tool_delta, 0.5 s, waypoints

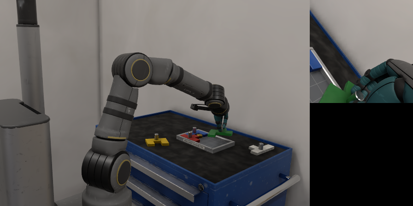R 258 356 1097, 10 96 27, 51 -28 81, 8, tips 12 27 104, 20 48 105, 5 49 105. Base. Camera 437, 1 24 97, 100 -3 0

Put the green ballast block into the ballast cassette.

R520497506506516453492t502516494i498493497m500492496 B500500500
